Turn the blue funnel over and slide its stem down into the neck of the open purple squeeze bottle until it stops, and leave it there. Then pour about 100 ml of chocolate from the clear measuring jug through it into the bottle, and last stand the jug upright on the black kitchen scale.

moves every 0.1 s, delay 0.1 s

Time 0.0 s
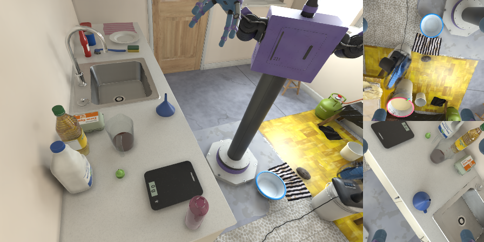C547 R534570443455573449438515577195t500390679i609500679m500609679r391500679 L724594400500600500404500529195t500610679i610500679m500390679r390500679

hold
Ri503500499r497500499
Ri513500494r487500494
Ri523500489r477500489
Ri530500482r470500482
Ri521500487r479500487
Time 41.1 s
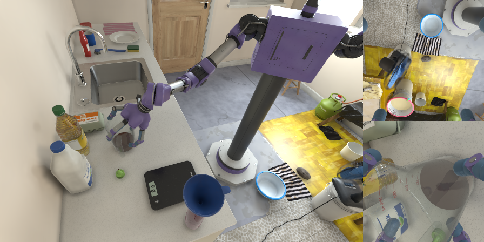C547 R444670385442581492567542439137t500411679i569499679m500567679r428500679 L724595400500600500404500529195t500610679i610500679m500390679r390500679

Rt500525499i476501495m500478495r526500496
Rt500534497i460501489m501464489r540500490
Rt500530497i458500488m501458487r543498489
Rt500525499i458500488m501456487
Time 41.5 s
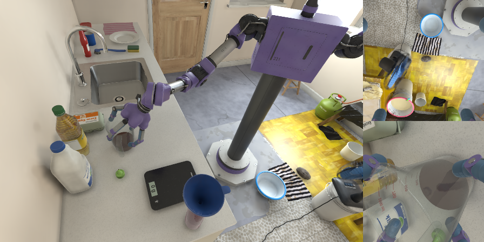C547 R444669385442581491567542439124t500423677i567500678m499567679r431503678 L724594400500600500404500529195t500610679i610500679m500390679r390500679

Ri457500488m501456486r543496489
Rt500522499i457501487
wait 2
R500494500i457502488r542497489
R500485500
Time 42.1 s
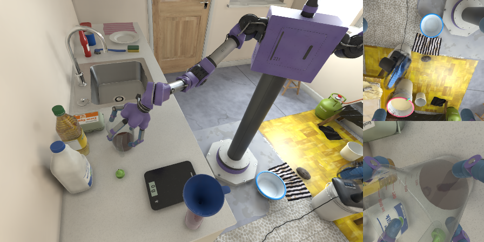C547 R444669385442581492567541439123t500424677i567501678m500567679r431503678 L724594400500600500404500529195t500610679i610500679m500390679r390500679

R500470500i457503487
R502459499499500500500m502457487r543497489
R508456494499498499500
R516457489499495498500i457504487
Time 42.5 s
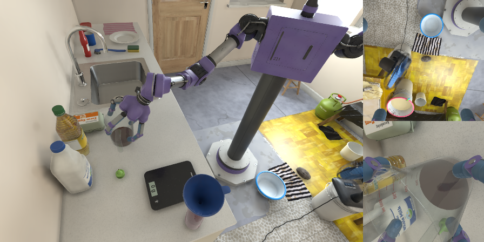C547 R445654384442581490568541439123t500425677i567501678m500567679r431504678 L724594400500600500404500529195t500610679i610500679m500390679r390500679

R524461483498493497500
R529464479497491497500t500516499i459506488m502455485r543498488
R532467477497490497500
R533467477497490497500
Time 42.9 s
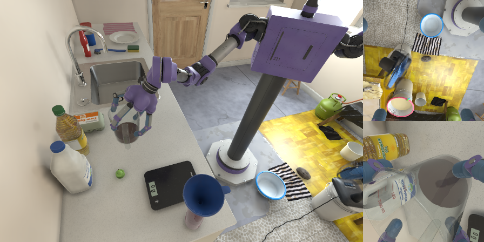C547 R457639376448583480577536447118t500429677i567501678m499566679r432504678 L724595400500600500404500529195t500610679i610500679m500390679r390500679

R533467477496490497500i458508487m503456485r543499488
R532467477496490497500
R533466477497490496500i459509488m503457486
R533467477497490496500
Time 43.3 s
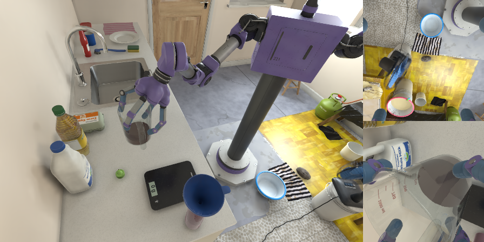C547 R471625366455584469585530457118t500429677i567502678m499566679r432504678 L724594400500600500404500529195t500610679i610500679m500390679r390500679

R533467477497489497500i459509488m503458486
R532468477497489497500
R533469476496490497500
R534471475496490496500t500514500i459510488r543499489
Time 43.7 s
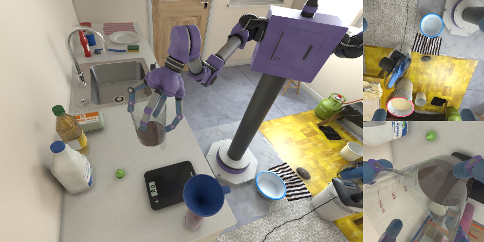C547 R485612355464584459592524470118t500430677i567502678m499567679r432504678 L724595400500600500404500529195t500610679i610500679m500390679r390500679

R534473475496489496500
R535475474496488496500
R536478473496488496500i459511488r543499489
R537480472496488496500
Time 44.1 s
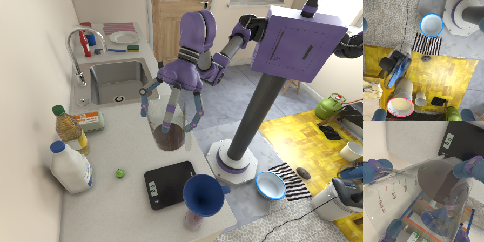C547 R501602344477583450597518484118t500429678i567502678m499567679r432505678 L724594400500600500404500529195t500610679i610500679m500390679r390500679

R537482472496487496500
R538485471495487496500t500513500i459512488m504458487r542499489
R538489470495487496500
R539492469495487496500
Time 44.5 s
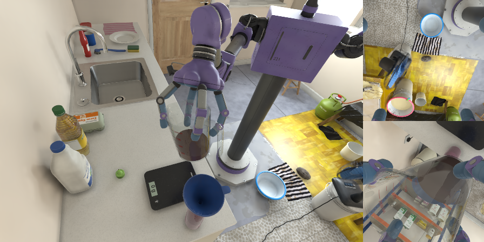C547 R517596331492581442599512503119t500429678i567503679m499567679r432505678 L724595400500600500404500529195t500610679i610500679m500390679r390500679

R539494469495487496500i458512487r542500489
R539496470495487496500
R538498469495487496500
R539500468495487496500
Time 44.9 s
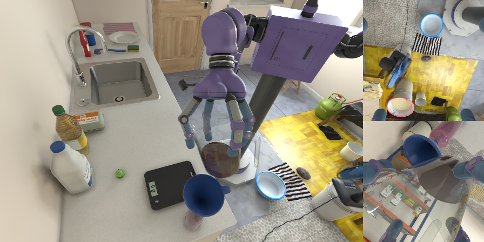C547 R535594318508577437597507521119t500430678i567503678m499568679r432505678 L724595400500600500404500529195t500610679i610500679m500390679r390500679

R538501469495487495500
R538501469495487495500
R537502469495487496500
R536507470495488496500t500512499m505458487r542501489
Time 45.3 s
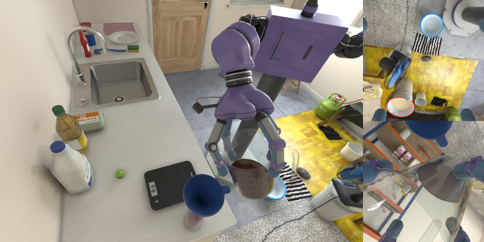C547 R552595304525573436592503540118t500430678i567503678m499568679r432505678 L724594400500600500404500529195t500610679i610500679m500390679r390500679

R525522478496492496500
R512535487497496495500i459511488m505457487
R498532494497501492500
R490518497496505489500t500511499i460512488r541501489
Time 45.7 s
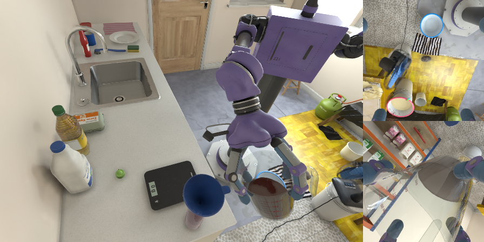C547 R559607297535568435589498546118t500430678i567503679m500568679r432506678 L724595400500600500404500529195t500610679i610500679m500390679r390500679

R487505498496507488500
R488500498497507488500
R489496497497506488500
R489496498497506489500
